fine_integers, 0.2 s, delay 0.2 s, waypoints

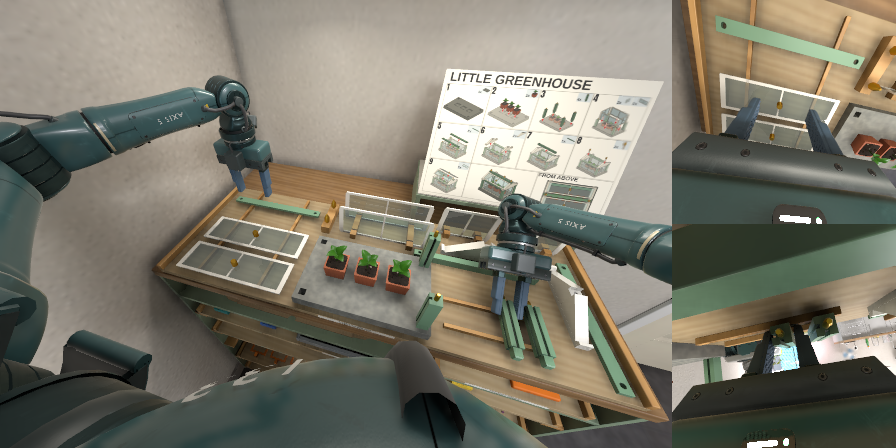R 413 -249 36, -79 0 -62, -1 -100 0, 27. L 514 348 148, 0 0 -100, 0 -100 0, 64. Base. Camera 108 22 491, 69 20 -70, 27 -96 0
41283,-24914,3619,28242,-122,-13736,2734,51361,34836,14754,-31376,59,10,6375,0,0,0

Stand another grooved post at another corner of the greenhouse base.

41271,-24900,3589,28243,-122,-13729,10,51276,34795,14815,-31366,-15,4,6375,-34,40,-4
